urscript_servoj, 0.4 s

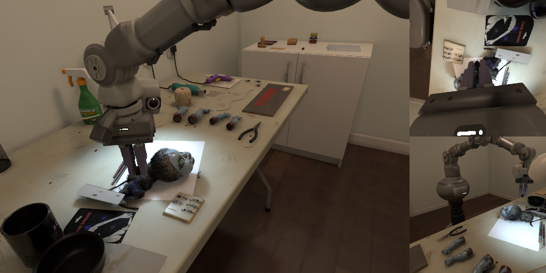R joints -18 67 -11 52 11 62 65, 675 158 862, 0 0 -100, 83 56 0, 13. Torso joints 112. Camera 315 433 1178, 48 -72 -51, -85 -52 -6
servoj([-0.3183, 1.1638, -0.1880, 0.9000, 0.1964, 1.0894, 1.1306])
rq_move(219)
set_torso([0.112])

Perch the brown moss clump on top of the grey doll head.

servoj([-0.1700, 1.1755, -0.1854, 0.8756, 0.1913, 1.1044, 0.9900])
rq_move(223)
